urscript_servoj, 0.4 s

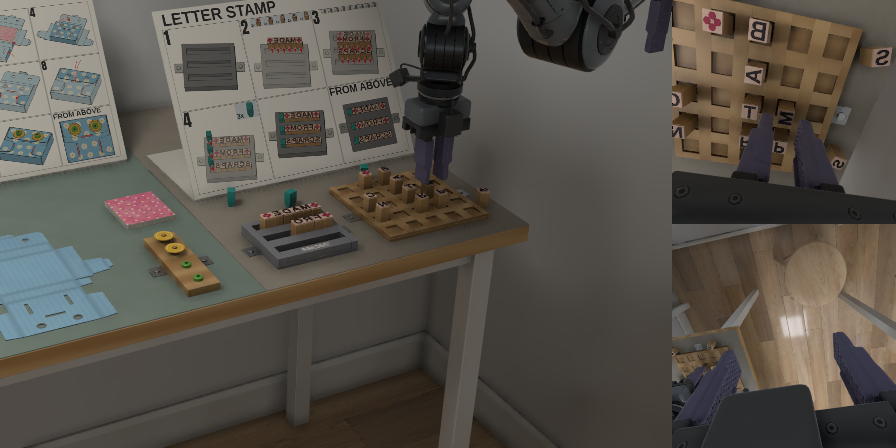R joints 44 -14 -15 63 1 -109 19, 617 -31 317, 0 0 -100, 0 -100 0, 94. L joints 53 40 -92 80 -58 -23 35, 428 255 56, 0 0 -100, 100 0 0, 24. Torso joints 772. Base. Camera -544 -1035 794, 47 75 -46, 86 -51 5
servoj([0.7620, -0.2497, -0.2635, 1.1013, 0.0221, -1.8954, 0.3400]) # right
rq_move(0) # right
servoj([0.9292, 0.6959, -1.6114, 1.4028, -1.0171, -0.3950, 0.6044]) # left
rq_move(190) # left
set_torso([0.772])
set_base([0.000, 0.000, 0.0000])

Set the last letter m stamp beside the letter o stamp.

servoj([0.9182, 0.6823, -1.6151, 1.3775, -0.9997, -0.3938, 0.5910]) # left
set_base([0.000, 0.000, -0.0001])
